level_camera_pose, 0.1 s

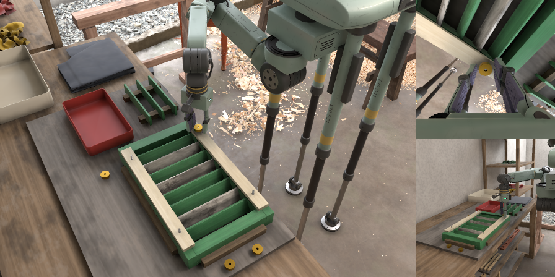R -36 879 943, 0 100 0, -91 0 42, 35. Base. Camera 981, 0 71 71, 100 0 0
R491720486500600500409500542035 B500500500

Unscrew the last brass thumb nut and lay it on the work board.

R491720486500600500442500581035
